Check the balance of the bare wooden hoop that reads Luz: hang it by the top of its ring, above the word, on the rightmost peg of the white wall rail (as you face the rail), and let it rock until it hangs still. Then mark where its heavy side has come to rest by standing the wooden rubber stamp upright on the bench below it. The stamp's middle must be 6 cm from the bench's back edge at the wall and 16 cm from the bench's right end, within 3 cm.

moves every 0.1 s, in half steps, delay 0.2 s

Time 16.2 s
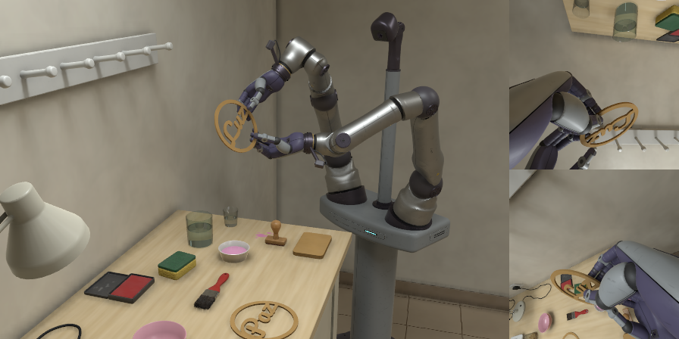C520 R493587630467547418433549556018t517535636i524568637m505570638r487570634 L501609622425449459566442451000t517458637i523442638m505443638r488446634

Rt499500502i500498501m500496501r500494500
hold
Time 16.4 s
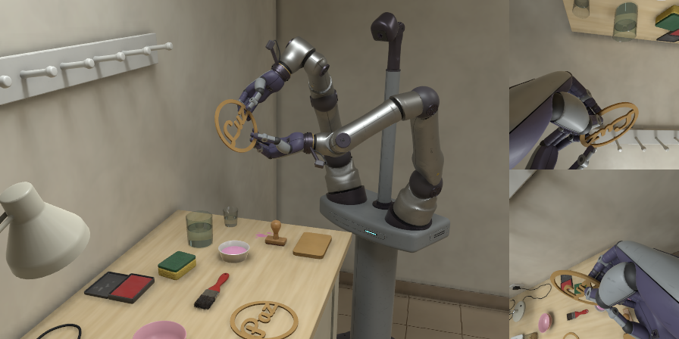C520 R492587630467547418433549556015t517537636i524567637m505569637r487570634 L501609622425449459566442451000t517458637i523442638m505443638r488446634

Rt500505500i499495500m500495500r500494500
Rt500506500i499494500m500494500r500499500
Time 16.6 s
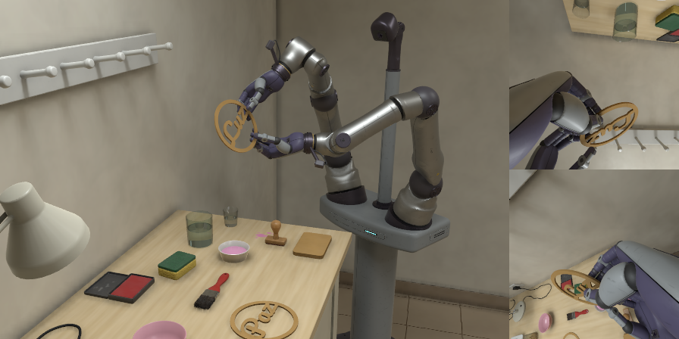C520 R492587630467547418433549556014t517536637i524566638m505567638r487567634 L501609622425449459566442451000t517458637i523442638m505443638r488446634

Rt500506500m500494500
Rt500506500i499494500m500495500
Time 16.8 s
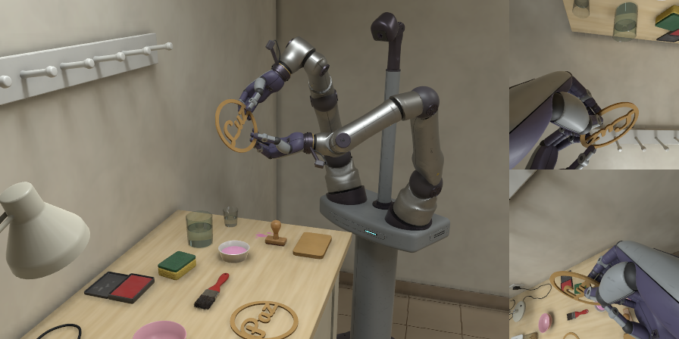C520 R492587630466547418433549556006t517540637i523562638m505563638r487564634 L501609622425449459566442451000t517458637i523442638m505443638r488446634

Rt500502499i500499499m500499499r500499499
Rt501509497i500495498m500497498r500498499
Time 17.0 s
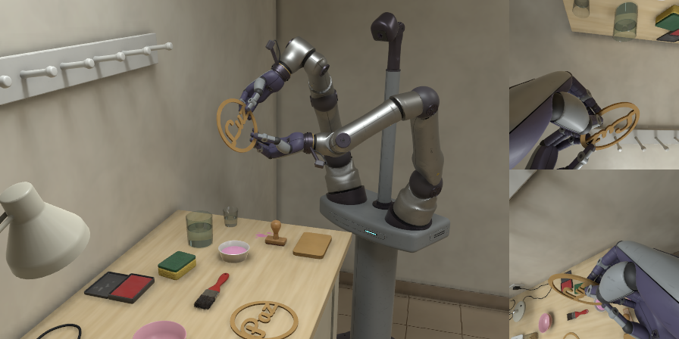C520 R492587630466547418433549556002t517542638i523560638m505561639r487565634 L501609622425449459566442451000t517458637i523442638m505443638r488446634

Rt502516494i499492496m500495497r500497499
Rt502520492i499489495m500493496
